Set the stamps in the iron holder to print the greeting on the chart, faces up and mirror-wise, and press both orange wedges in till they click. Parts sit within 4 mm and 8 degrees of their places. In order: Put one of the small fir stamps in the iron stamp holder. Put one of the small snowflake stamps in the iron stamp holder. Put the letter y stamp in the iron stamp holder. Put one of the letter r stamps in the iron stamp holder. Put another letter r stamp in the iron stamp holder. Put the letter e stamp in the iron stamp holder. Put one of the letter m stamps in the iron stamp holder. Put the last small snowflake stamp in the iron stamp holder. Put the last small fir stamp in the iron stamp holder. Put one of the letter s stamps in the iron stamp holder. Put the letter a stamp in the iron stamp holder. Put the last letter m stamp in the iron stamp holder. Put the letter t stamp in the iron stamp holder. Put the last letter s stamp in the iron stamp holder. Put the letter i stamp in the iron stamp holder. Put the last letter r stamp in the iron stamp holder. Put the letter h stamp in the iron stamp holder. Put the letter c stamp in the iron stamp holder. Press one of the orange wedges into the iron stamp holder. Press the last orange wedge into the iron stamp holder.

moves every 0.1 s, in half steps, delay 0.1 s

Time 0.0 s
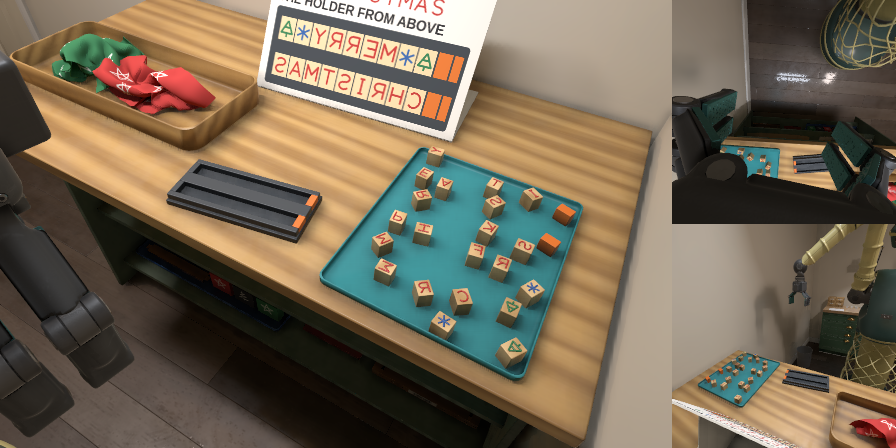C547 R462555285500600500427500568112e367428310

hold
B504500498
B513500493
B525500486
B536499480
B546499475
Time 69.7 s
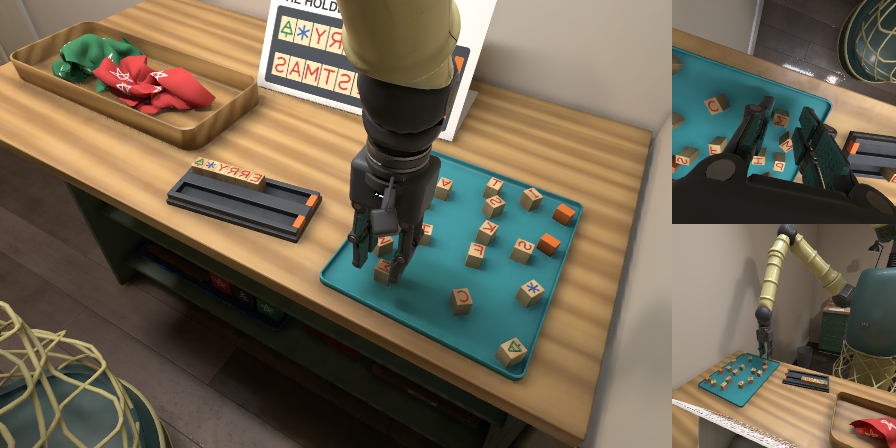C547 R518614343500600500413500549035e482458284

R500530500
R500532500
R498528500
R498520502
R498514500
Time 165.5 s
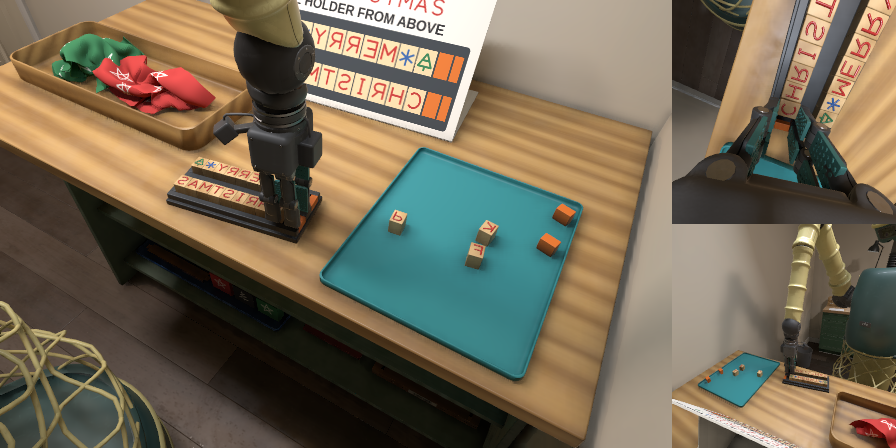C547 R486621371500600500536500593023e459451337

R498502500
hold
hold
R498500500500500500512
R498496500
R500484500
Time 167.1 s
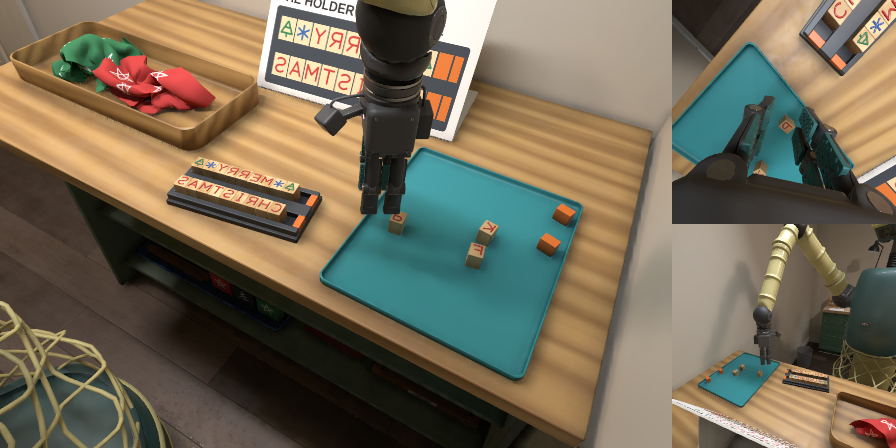C547 R525608365499600500489500599035e480458304

R618500483500450498500
R618500483500452498500
R618502483500456498500e552572454
R616502485500462498500
R606504485500468498500
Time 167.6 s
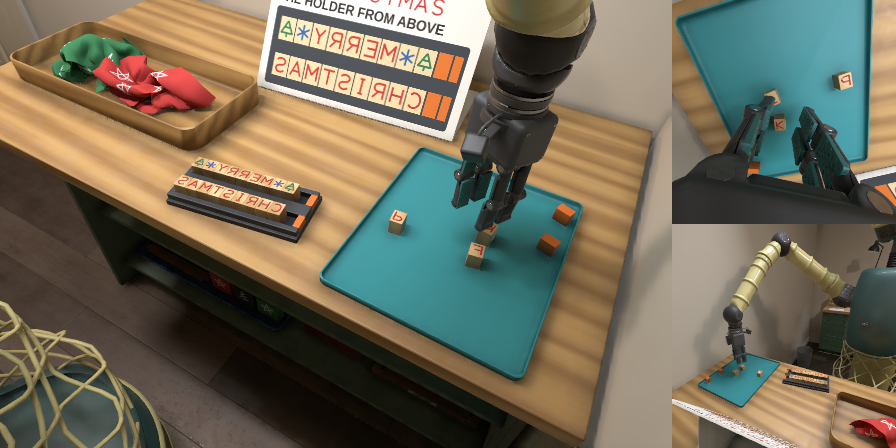C547 R558608360499600500446500584035e496477290

R584508491500476498500
R560512495502484498500
R534516498
R512518500
R502512504
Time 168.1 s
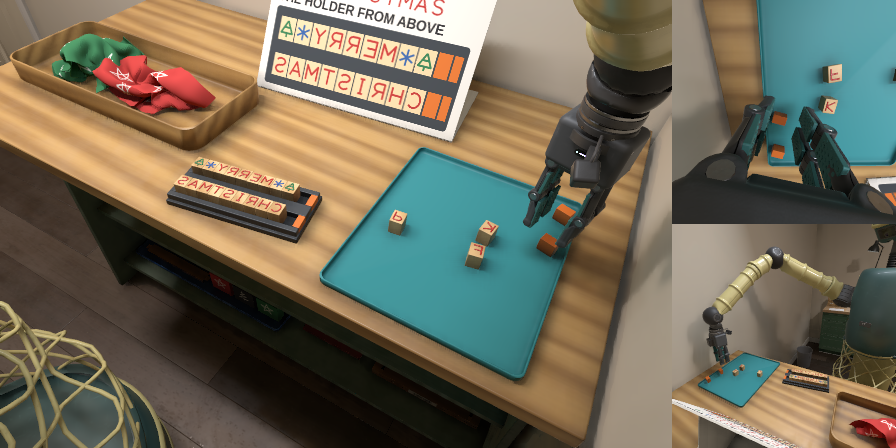C547 R576611357499600500433499574035e501488289

R498508504
hold
hold
hold
R498510502500498500500
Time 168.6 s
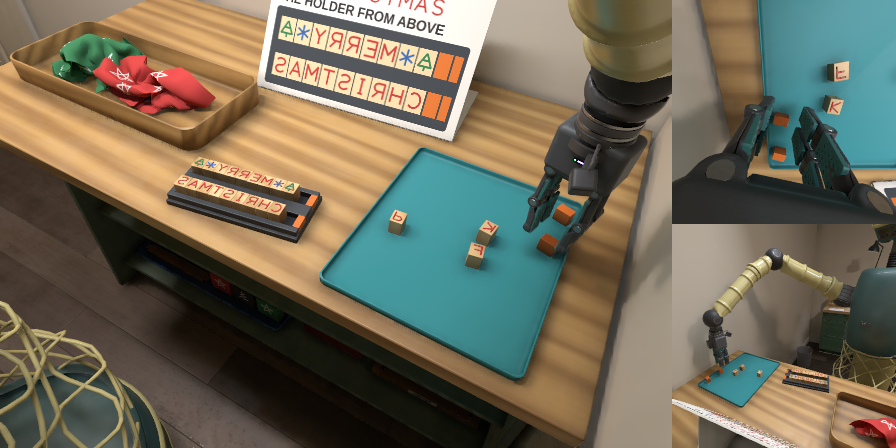C547 R576613357500600500433500575035e502489290

R498522502500496500500
R498530502500496500500
R500532502
R498528500
R498522500e508516502
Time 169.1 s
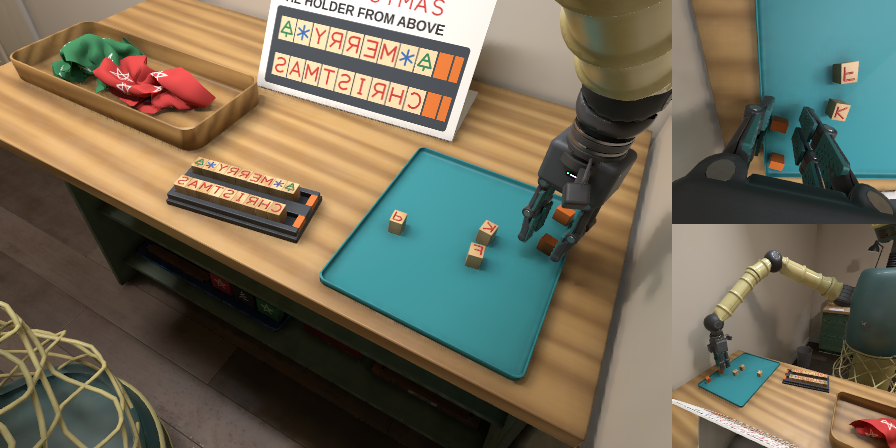C547 R576620358500600500432500573035e503493292

R500512500e506512498
R500506500500500500480e502506500
R498504500e500502502
R498502500e500500500
Re502502500
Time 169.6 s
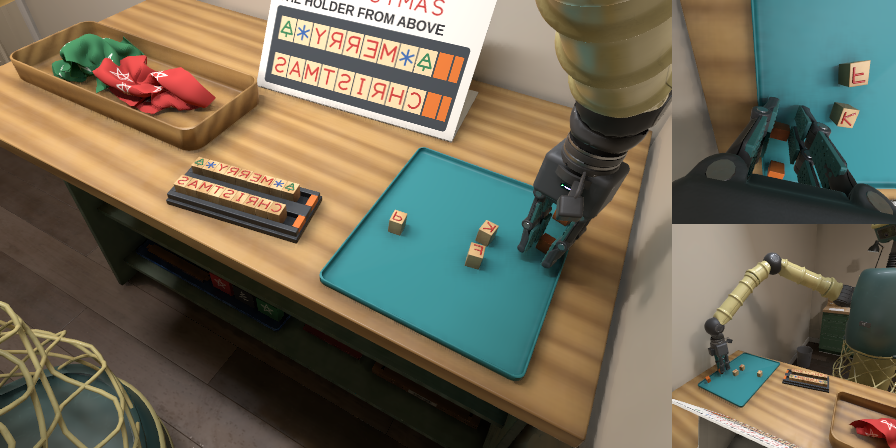C547 R576623357500600500432500573023e504494292

hold
hold
R500486500500500500490
R498468500
R492450504500494500500
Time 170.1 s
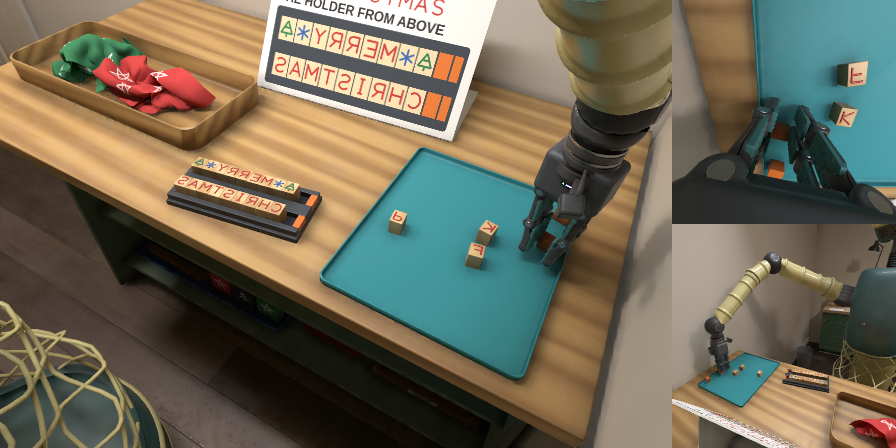C547 R576620357500600500432499573022e503492291

R478444508498484500500
R446452516498468500500e482460478
R420466523500450500500
R406478527500438500500
R404486529500432502500
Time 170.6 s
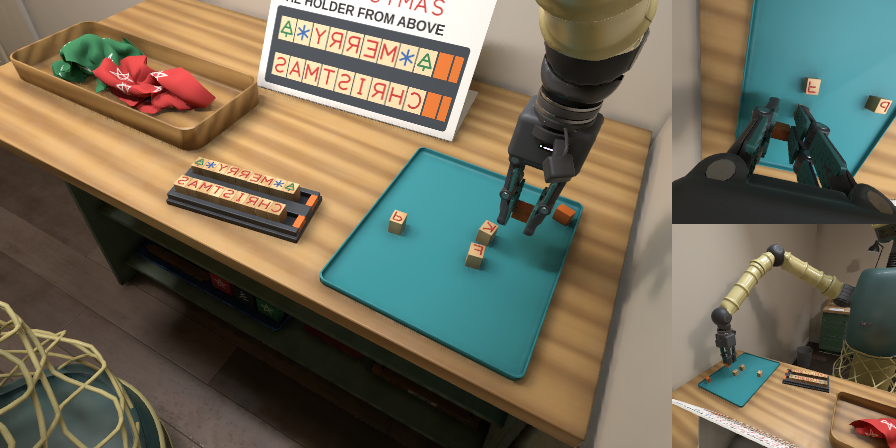C547 R560609362501600500410501543022e498481286

R408494527500430502500
R414498525500430502500e496492478
R418500523500430502500e500498480
R418500523500430502500e500500486
R418500523500430502500e498500490
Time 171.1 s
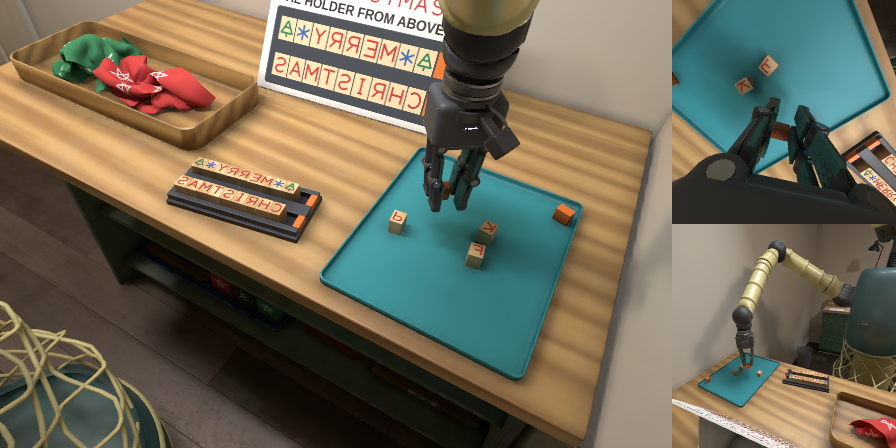C547 R536608369500600500403500477022e496478281

R416498523500430502500e498500494
R414498525500430502500e500500496
R412500525500430500500e500498502
R404502527500432500500e500498510
R400502529500436502500
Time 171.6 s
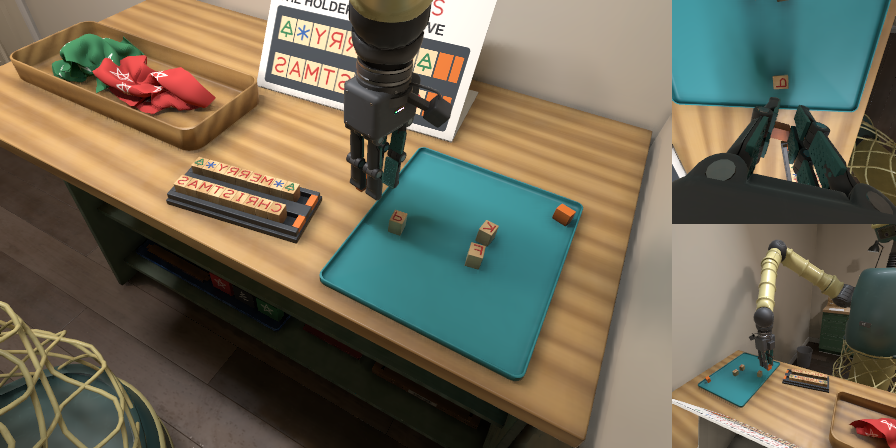C547 R511608376501600500439500421022e496477282

R412506525500450502500
R432510521500466502500
R460516512500482502500
R482520504
R494516502502498502500
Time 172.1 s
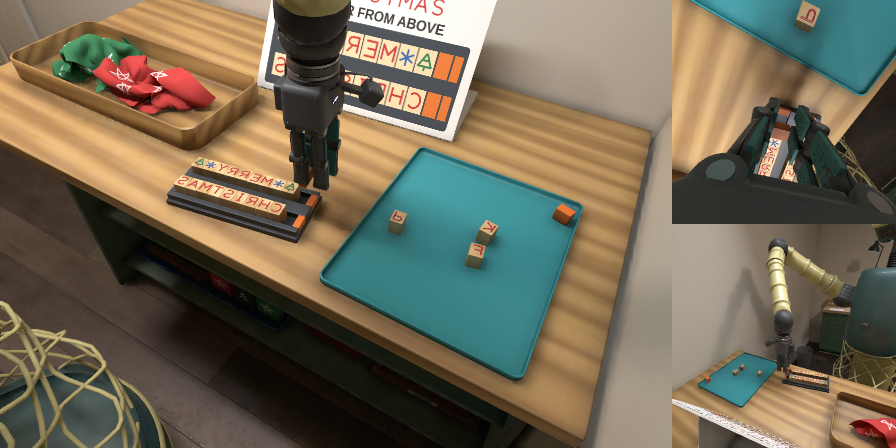C547 R496612380500600499464500407022e496477288

R500510502
hold
hold
hold
R498510500
R498520500
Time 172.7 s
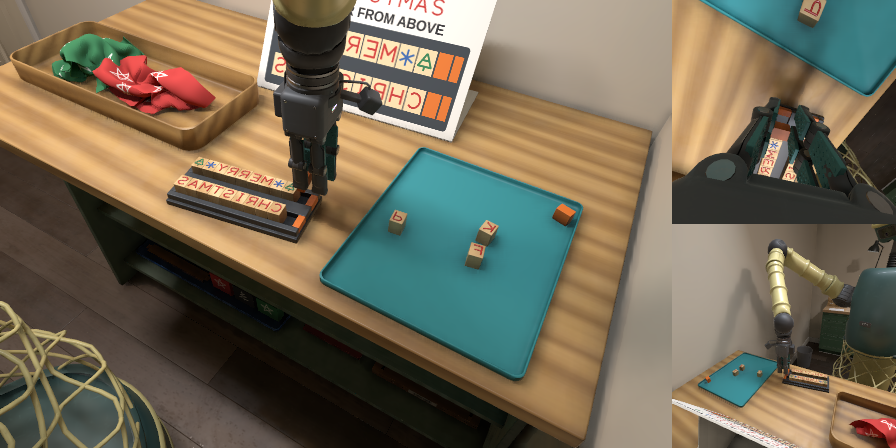C547 R496613381500600500464500407022e496478289

R498524500e506512510
R500522500e508516506
R500520500e506514508
R500518500e504508510
R500512500e502506508
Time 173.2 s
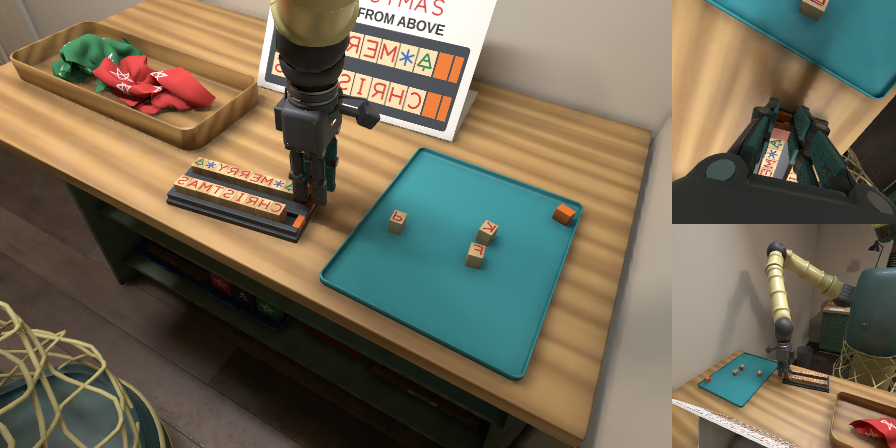C547 R496620381500600500464500407022e498481292

R498508500e502504504
R500506500e502504504
R500506500e500502504
Re500502502
hold
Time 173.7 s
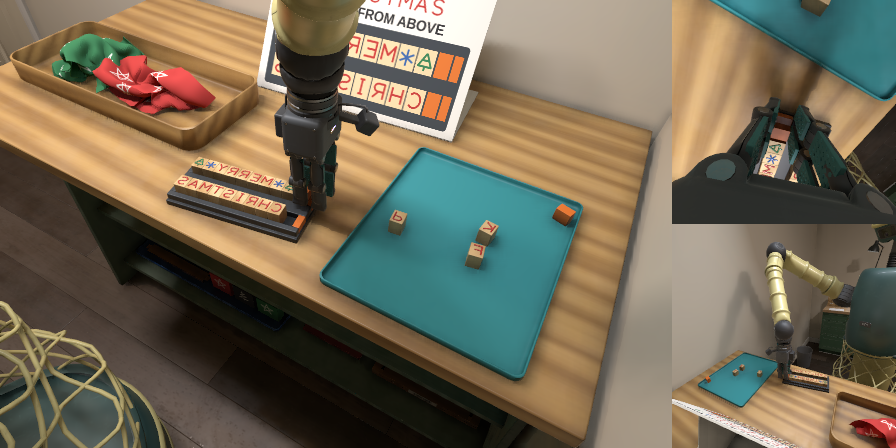C547 R495621381499600500464500407022e498482292

hold
R500506500
R500510500
R500512500
R500514500
hold
R502514500
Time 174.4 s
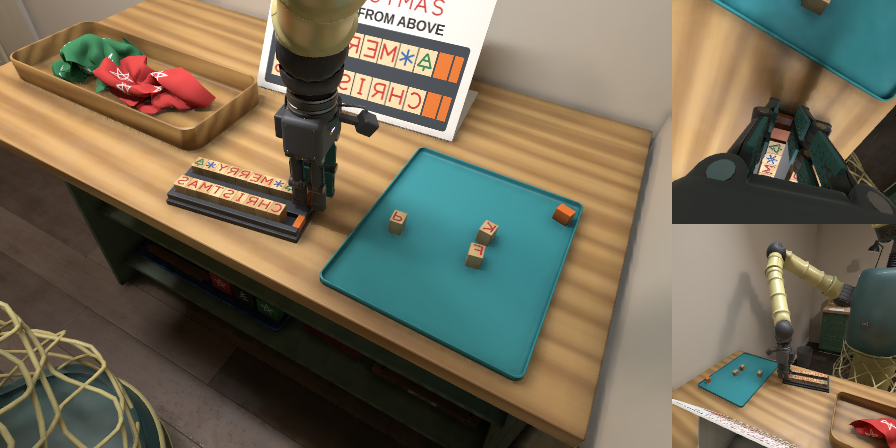C547 R495622381499600500464500407022e498482292

hold
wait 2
R502508500
R502504500
R502500500
hold
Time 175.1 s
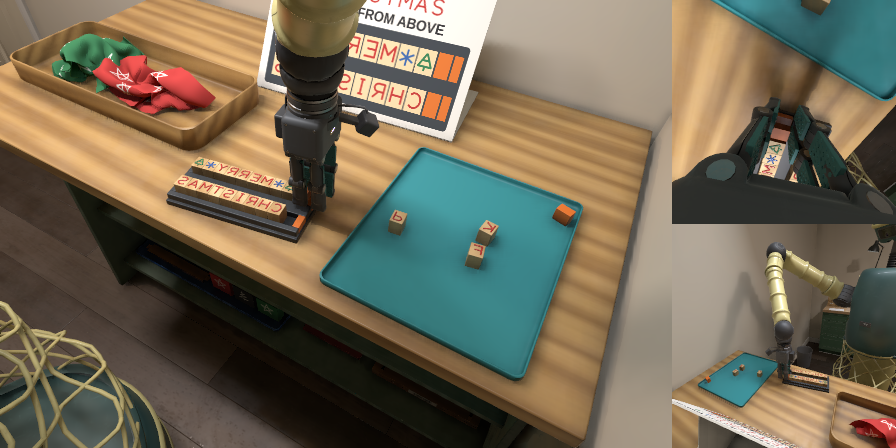C547 R495622381499600500464500407022e498482292

R502498500
hold
hold
R500500500
hold
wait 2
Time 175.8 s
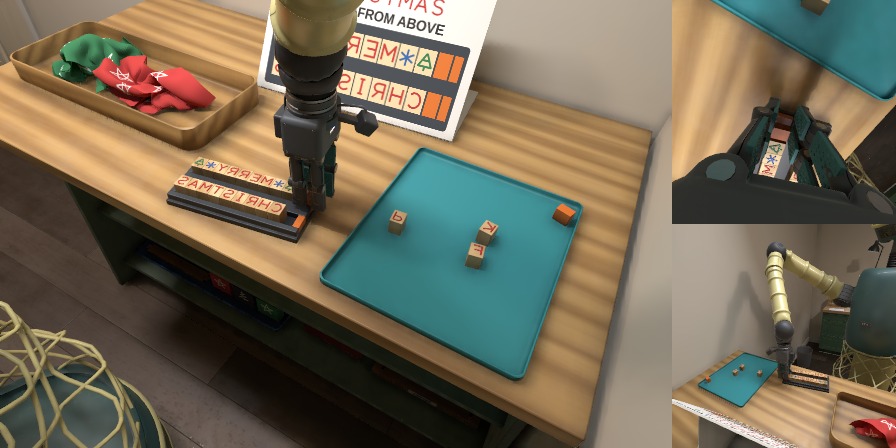C547 R495622381500600500464500407022e498482293

R500500500
hold
hold
hold
R500500500500500500512
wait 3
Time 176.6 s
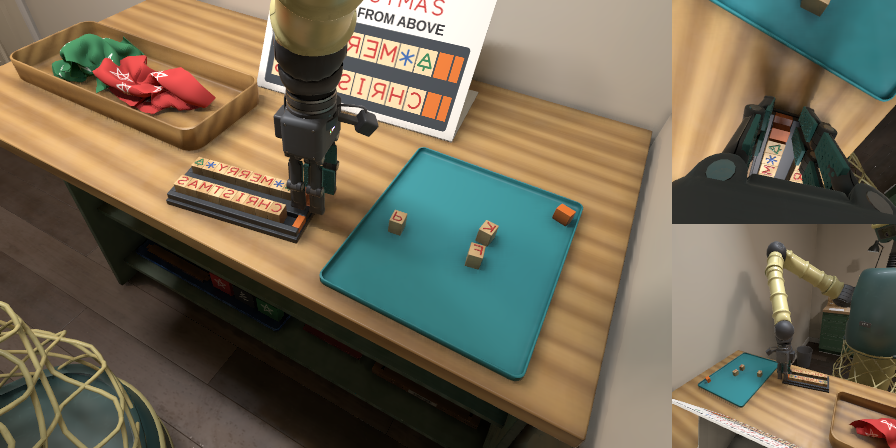C547 R495622380500600500464500407034e498482293

R500496500
R500482500
R506466500500504500500
R524454500500514500500
R546450496498528500500
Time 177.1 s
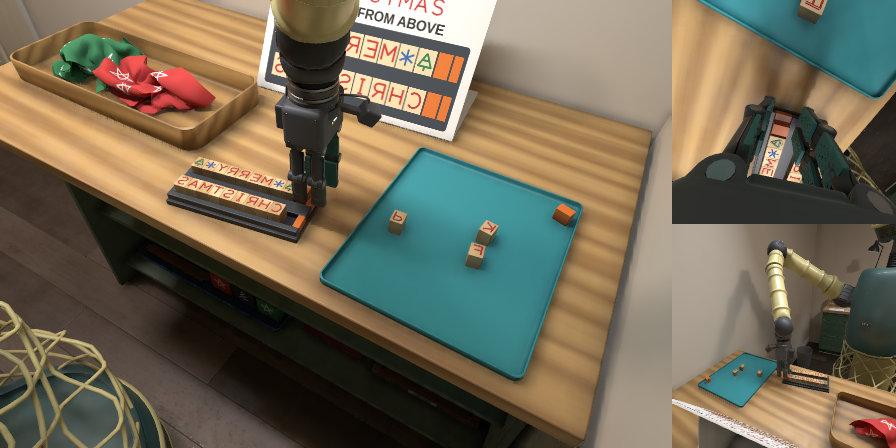C547 R498615380500600500460500408034e496478289

R578460493498546500500e496492474
R602474493500560500500e502504480
R606486493500568500500e504506494
R600492491500570500500e504506504
R594498493500570498500e502504512
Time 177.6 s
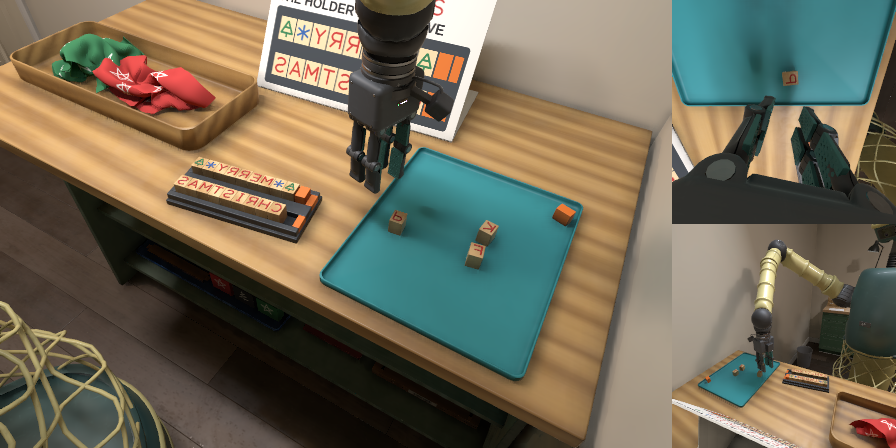C547 R523608378499600500417499444034e497478285

R592500493500570498500e502506520
R590500493498570498500e504508522
R588498495498568498500
R588500493500568498500
R590500493500570498500
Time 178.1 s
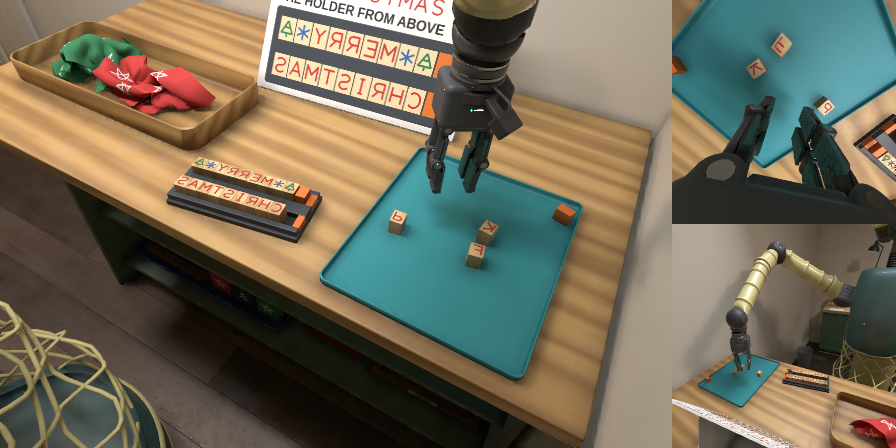C547 R549608376499600500400499508034e498482291

R596500493500570498500
R600500493500568498500e512530532
R606502491500564498500e516542532
R606502491500558498500e518548536
R588508493500544498500e518548532
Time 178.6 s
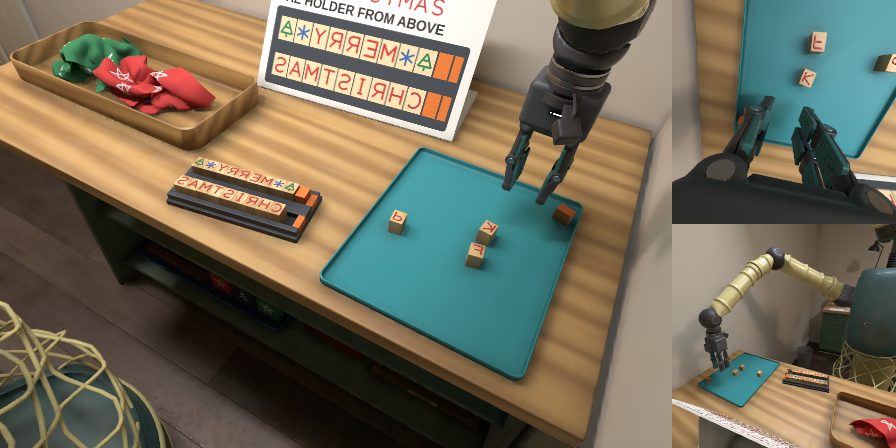C547 R577608373499600500425499566034e502492301

R564512495500530498500e514542524
R536516496498516498500e508530516
R514518500
R502514502
R498510500
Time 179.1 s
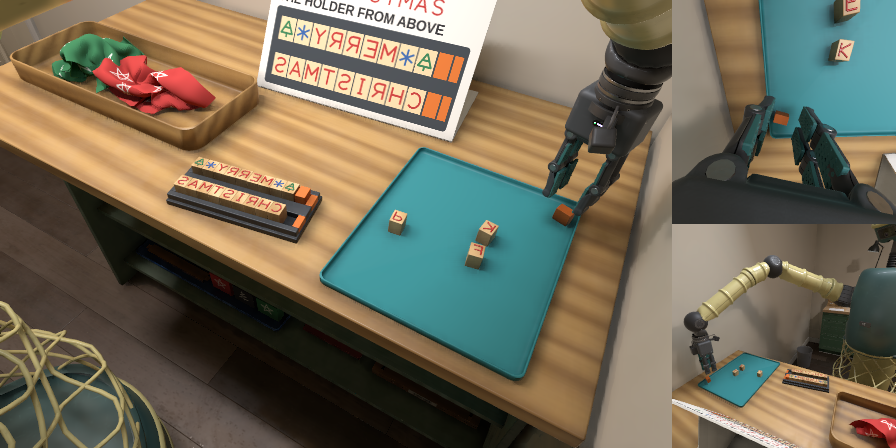C547 R587613373499600500435500576034e504500305

hold
hold
R498500502
R498510500500498500500
R498522498500496500500
R498530498
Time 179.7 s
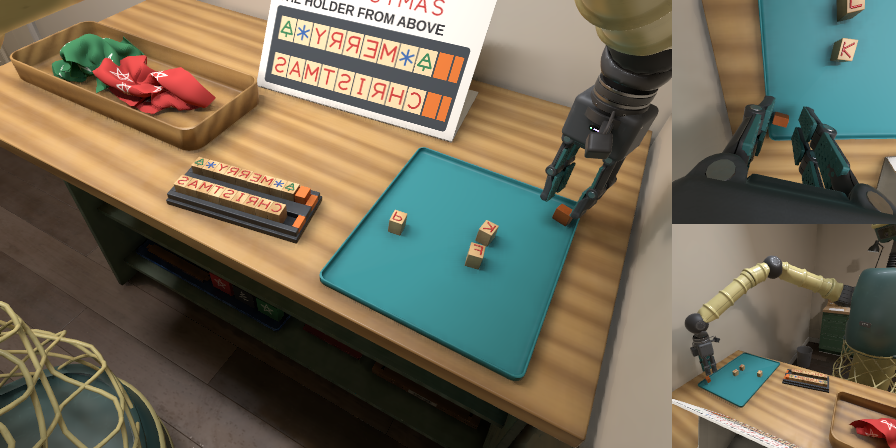C547 R586615372500600500434500575034e505501305

R498532500
R498528502
R500522502
R500512500
R498506500500500500481
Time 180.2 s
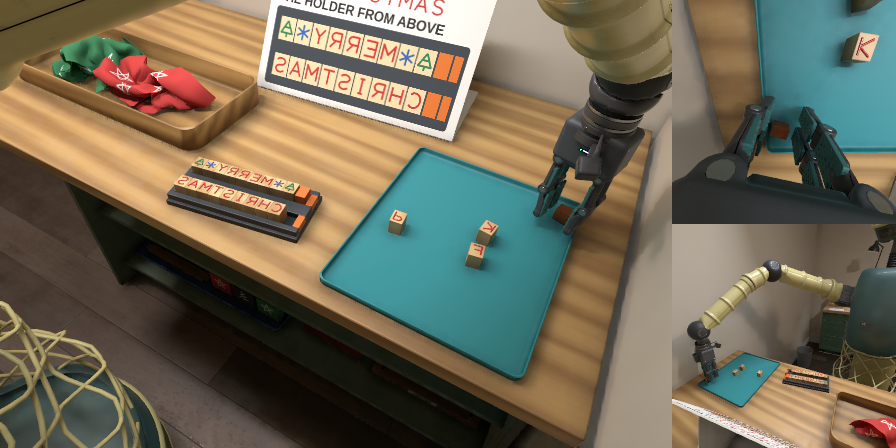C547 R587622372500600500434500575034e506505307

R498504500
hold
hold
hold
hold
R500484500500500500490
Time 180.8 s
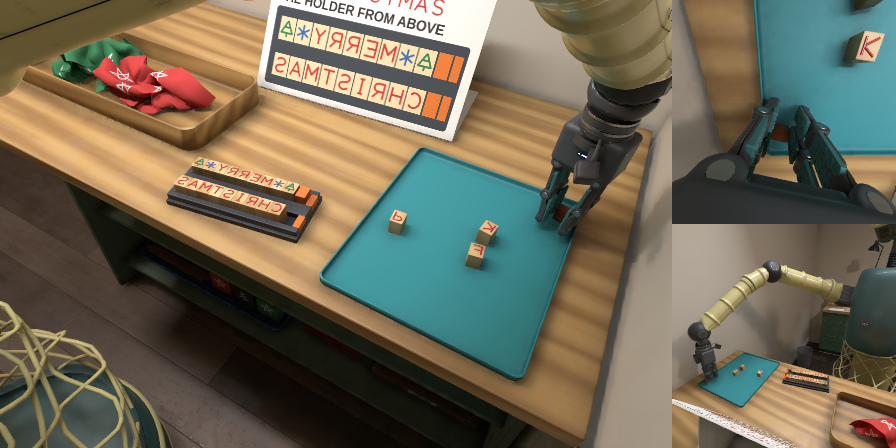C547 R586623372500600500434500575022e506505307

R498466500500498500500
R488450502500492500500
R474444502500484500500
R440452499500470500500e484442460
R408466497500454500500
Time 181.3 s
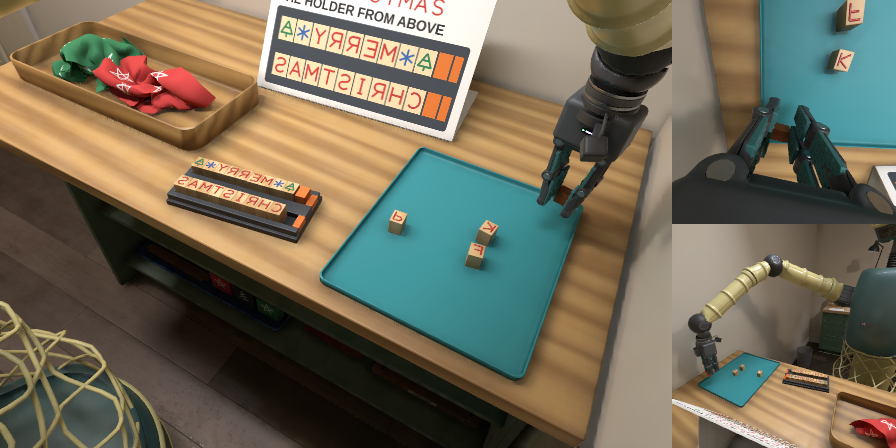C547 R580611372500600500424500565022e503494301

R390478493500440500500
R386486495500430502500
R390494497500426504500
R396498497498426502500e490478454
R400500497498428502500
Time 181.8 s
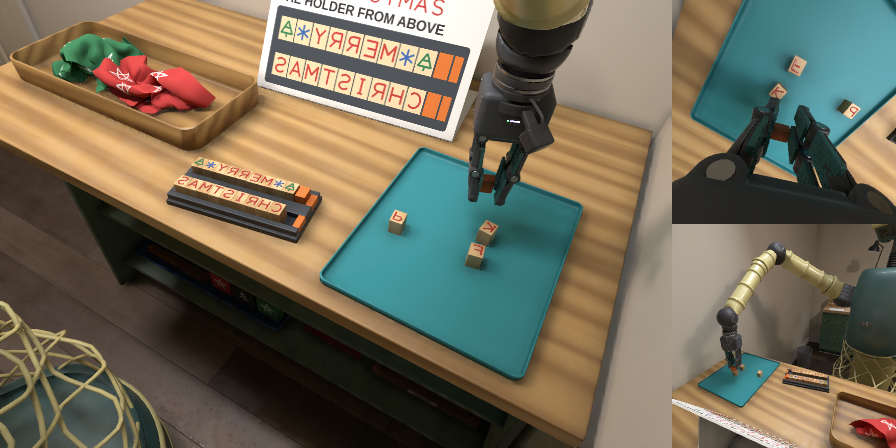C547 R550608371501600500400501506022e498481288

R402500497500428502500
R402500497500426502500
R400500497500426502500e494492466
R396500497500428502500e496494468
R394500497500430502500e494492476
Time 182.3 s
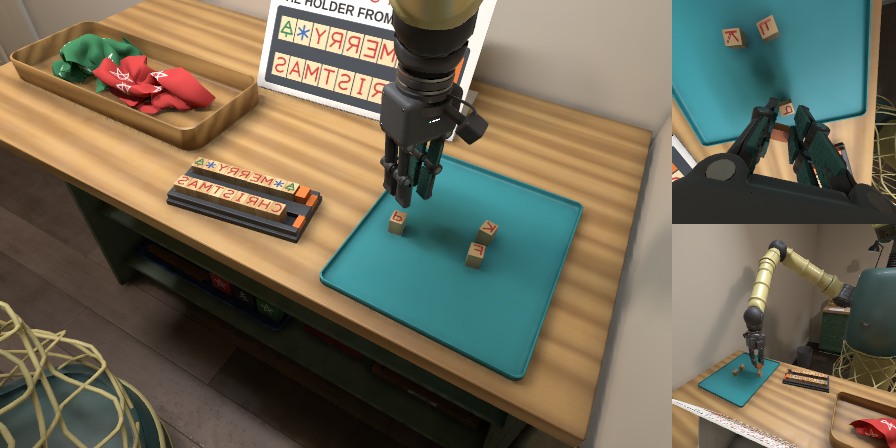C547 R522608370501600500420501440022e495477279

R386500495500430502500e492490486
R384502497500434502500e494490490
R400504497500450502500e496494500
R422512497498466502500e500500508
R452518500498482502500e504506512
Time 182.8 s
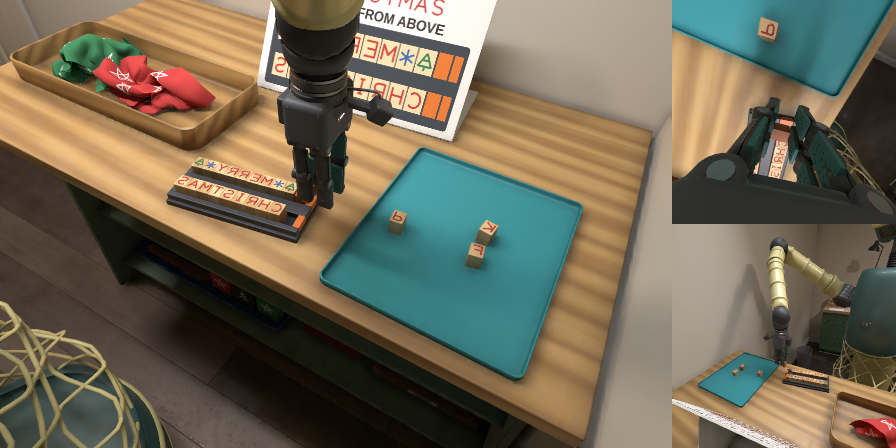C547 R495610369501600500462500408022e494474278

R478520500500494502500e504506512
R494516500e504506506
R500510500e504504504
Re502502502
hold
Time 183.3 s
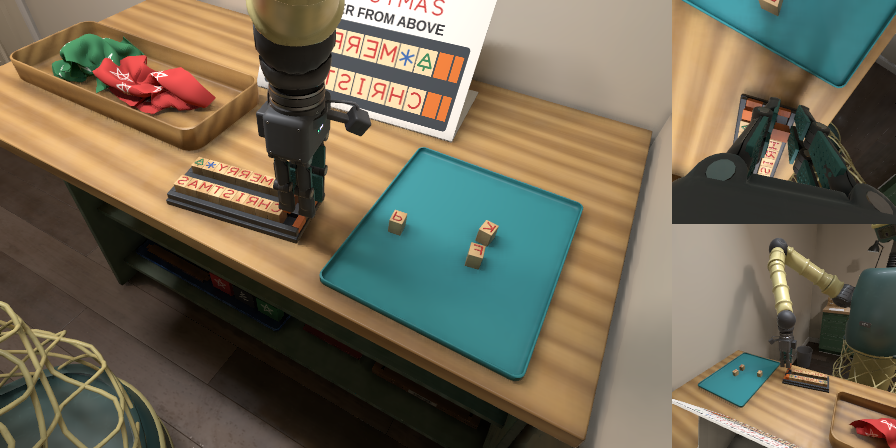C547 R492613369500600500464500407022e495475280

hold
hold
R498510500
R498520500
R500524500
R500522500
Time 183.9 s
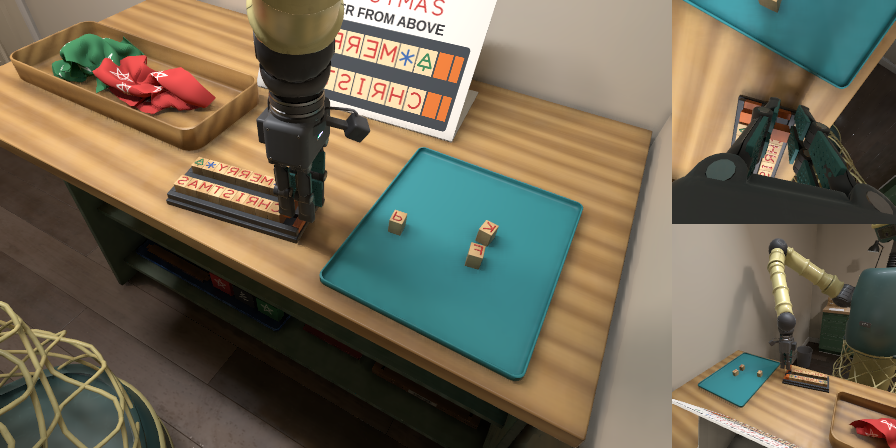C547 R492617369500600500464500407022e495476282

R498520500
R498516500
R500512500
R500508500
R500506500e504506500
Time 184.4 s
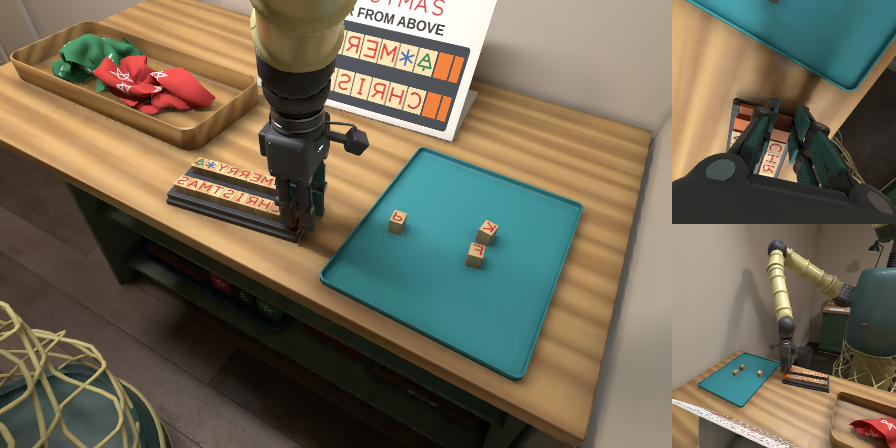C547 R492621369500600500464500407022e496478284

R500506500e504506498
Re500502502
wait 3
R500506500
R500508500
R500512500
R500514500
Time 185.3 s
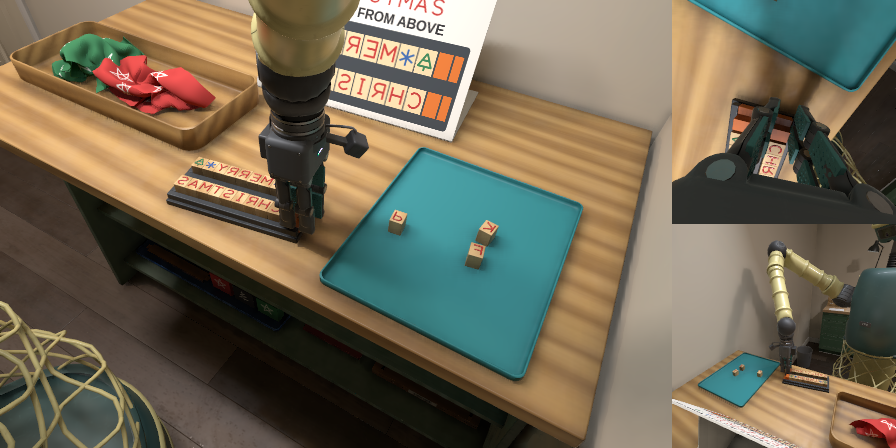C547 R492622369499600500464500407022e497479284

hold
R502514500
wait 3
R502508500
R502504500
R502500500
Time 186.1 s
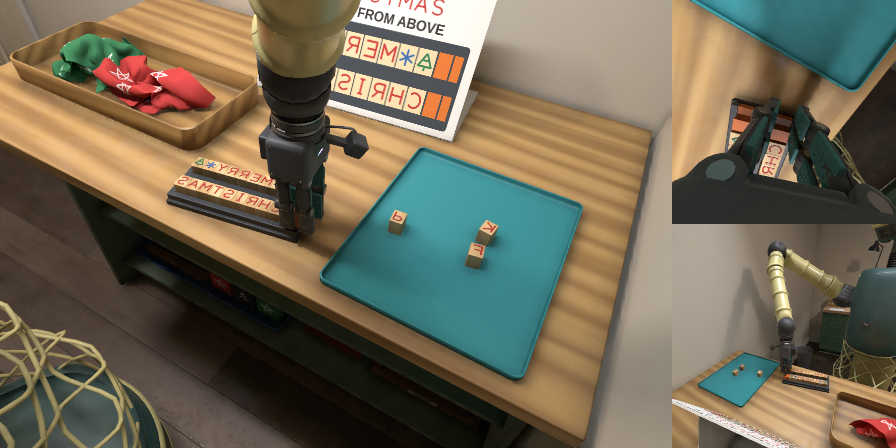C547 R491622369499600500464500407022e497479284

hold
R502498500
hold
hold
R500500500500500500500
hold
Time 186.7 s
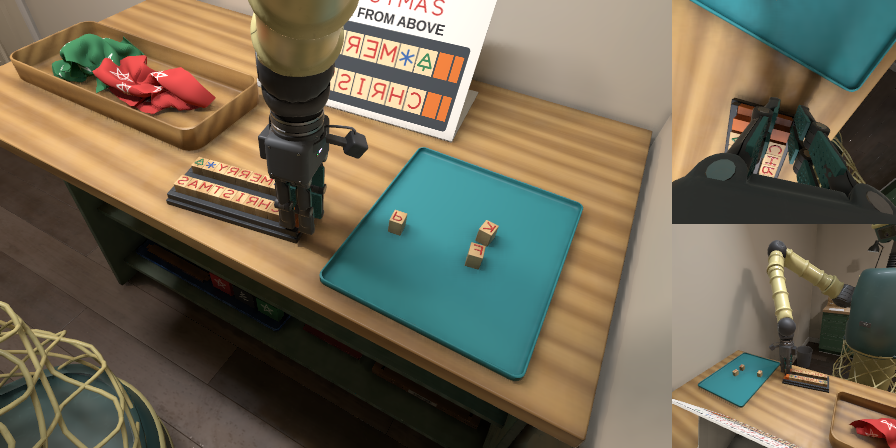C547 R491622369500600500464500407022e497479285

hold
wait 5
R500500500500500500512
hold
hold
hold
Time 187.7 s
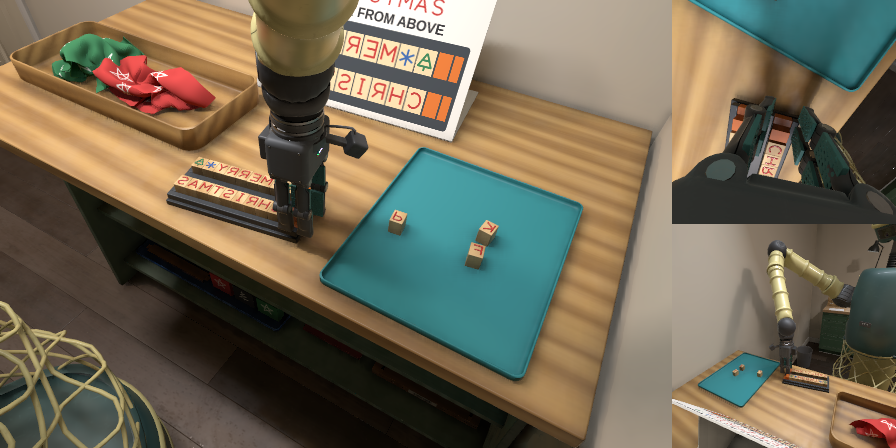C547 R492622369500600500464500407034e497479285

R498494500
R500480500
R500460500500500498540
R496432500500500498540e480466466
R492408500500500500540e472460452
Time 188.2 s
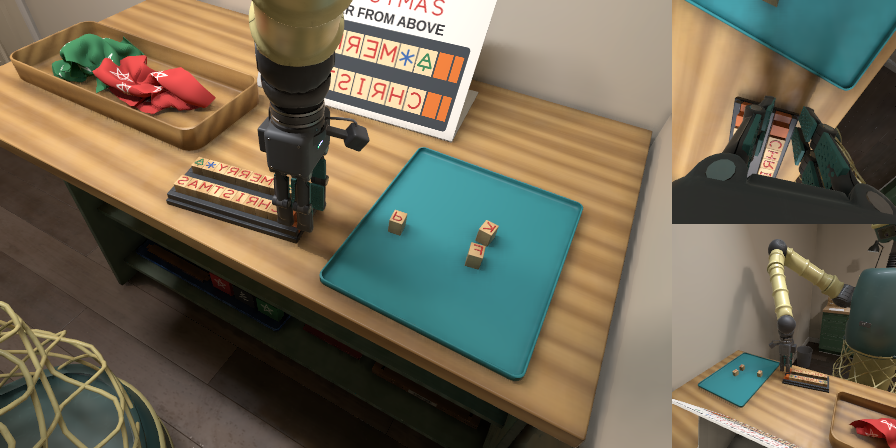C547 R491615369500600500464500407039e494474280

R482394500500500500540e466454450
R470394498500500500539e462452454
R464406498e464456462
R464424498e470466470
R472448498e478478482
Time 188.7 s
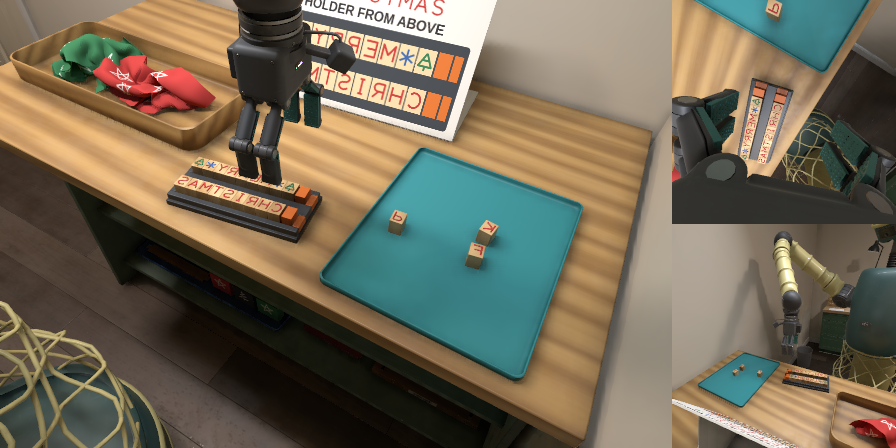C547 R485588368501600501464501407112e484462268

R482468500e486486490
R488484500
R492492500
R496496500
hold
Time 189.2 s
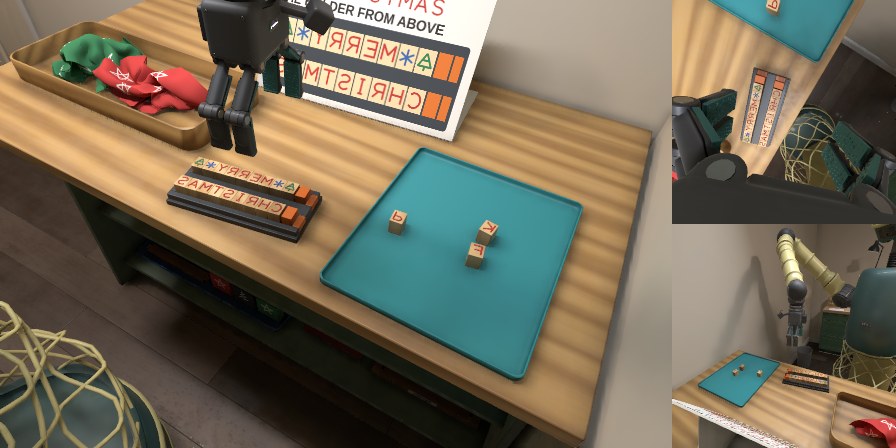C547 R481582368500600500464501407112e482459266

hold
hold
hold
hold
hold
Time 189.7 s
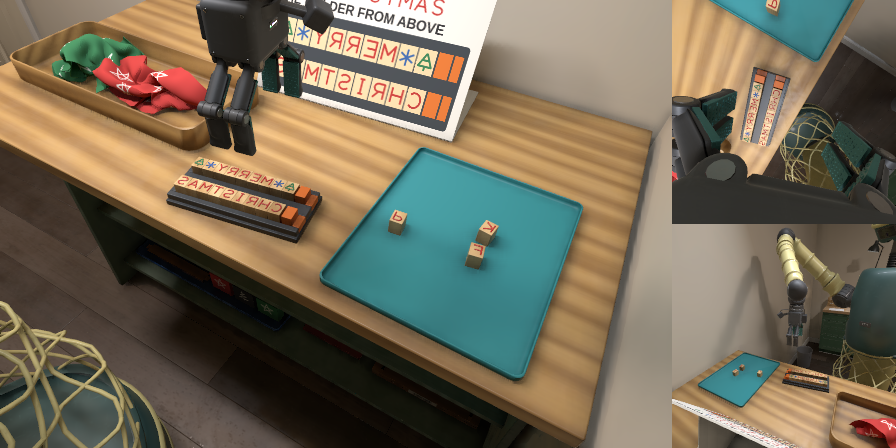C547 R481582368500600500464500407112e482460266

hold
hold
hold
hold
hold
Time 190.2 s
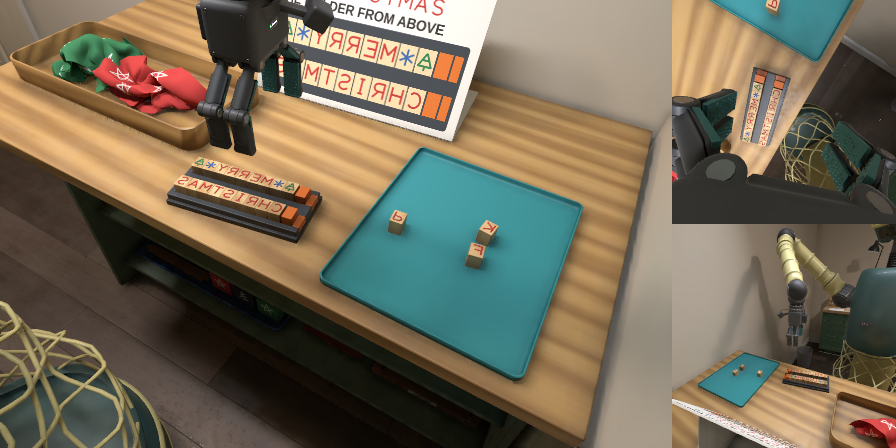C547 R481582368500600500464500407112e482460266

done
